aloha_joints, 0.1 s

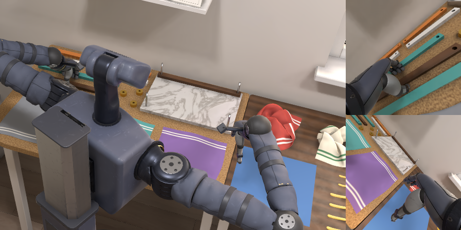R joints 95 83 -81 133 -86 63 -170, 405 -245 932, 0 0 -100, 74 67 0, 96, tips 15 -12 123, 21 106 124, 4 106 125, -13 107 122, -28 104 102. L joints 51 115 -77 129 49 -38 65, 348 502 800, 0 0 -100, -92 -39 0, 47, tips 15 -26 125, 21 -88 125, 4 -88 125, -13 -89 121, -27 -70 109. Torso joints 561. Base. Camera -675 -733 2144, 59 42 -69, 63 -77 8
[0.883, 2.006, -1.350, 2.249, 0.859, -0.666, 1.138, 0.49, 0.015, -0.026, 0.125, 0.021, -0.088, 0.125, 0.004, -0.088, 0.125, -0.013, -0.089, 0.121, -0.027, -0.070, 0.109, 1.666, 1.446, -1.419, 2.319, -1.499, 1.106, -2.966, 1.00, 0.015, -0.012, 0.123, 0.021, 0.106, 0.124, 0.004, 0.106, 0.125, -0.013, 0.107, 0.122, -0.028, 0.104, 0.102, 0.561, 0.000, 0.000, 0.000]

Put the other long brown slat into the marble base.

[0.883, 2.006, -1.350, 2.249, 0.859, -0.666, 1.139, 0.37, 0.015, -0.026, 0.125, 0.021, -0.076, 0.125, 0.004, -0.076, 0.126, -0.013, -0.078, 0.121, -0.027, -0.070, 0.109, 1.666, 1.446, -1.419, 2.319, -1.499, 1.105, -2.966, 1.00, 0.015, -0.012, 0.123, 0.021, 0.106, 0.124, 0.004, 0.106, 0.125, -0.013, 0.107, 0.122, -0.028, 0.104, 0.102, 0.561, 0.000, 0.000, 0.000]
